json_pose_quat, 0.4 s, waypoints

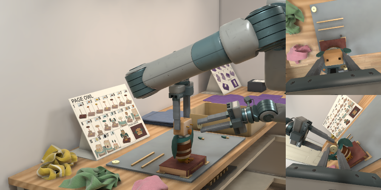R 442 -105 188, 91 32 -27, -10 -45 -89, 31. L 511 -67 195, -1 0 -100, 4 -100 0, 72. Base. Camera -331 1461 680, 55 -81 -20, -83 -55 -3
{"right": {"position": [0.442, -0.105, 0.188], "rotation": [0.415, -0.728, 0.322, -0.440], "gripper": 0.031}, "left": {"position": [0.511, -0.067, 0.195], "rotation": [0.001, 1.000, 0.018, -0.003], "gripper": 0.072}, "base": [0.000, 0.000, 0.000]}

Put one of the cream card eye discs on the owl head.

{"right": {"position": [0.447, -0.083, 0.190], "rotation": [0.412, -0.707, 0.281, -0.501], "gripper": 0.021}, "left": {"position": [0.512, -0.066, 0.195], "gripper": 0.061}}
